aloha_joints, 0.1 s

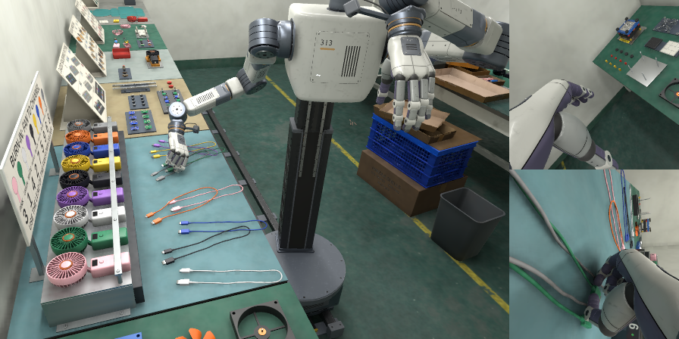R joints -51 1 62 97 98 -61 -136, 69 -544 0, 35 -46 -82, 80 60 0, 3, tips 16 34 105, 18 61 107, 6 43 73, -10 40 65, -21 39 59. L joints 104 12 -74 81 66 -96 64, 607 -14 497, 0 0 -100, -100 0 0, 96, tips 15 12 123, 21 -106 124, 4 -106 125, -13 -107 122, -28 -104 102. Torso joints 792. Base. Camera 1285 -321 791, -84 6 -54, 4 100 5
[1.809, 0.216, -1.292, 1.418, 1.148, -1.682, 1.123, 1.00, 0.015, 0.012, 0.123, 0.021, -0.106, 0.124, 0.004, -0.106, 0.125, -0.013, -0.107, 0.122, -0.028, -0.104, 0.102, -0.888, 0.012, 1.077, 1.691, 1.708, -1.059, -2.371, 0.04, 0.016, 0.034, 0.105, 0.018, 0.061, 0.107, 0.006, 0.043, 0.073, -0.010, 0.040, 0.065, -0.021, 0.039, 0.059, 0.792, 0.000, 0.000, 0.000]

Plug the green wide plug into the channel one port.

[1.811, 0.211, -1.292, 1.415, 1.148, -1.684, 1.124, 1.00, 0.015, 0.012, 0.123, 0.021, -0.106, 0.124, 0.004, -0.106, 0.125, -0.013, -0.107, 0.122, -0.028, -0.104, 0.102, -0.885, 0.015, 1.077, 1.679, 1.709, -1.060, -2.378, 0.00, 0.019, 0.048, 0.098, 0.021, 0.047, 0.099, 0.006, 0.043, 0.070, -0.010, 0.040, 0.062, -0.020, 0.039, 0.056, 0.792, 0.000, 0.000, 0.000]
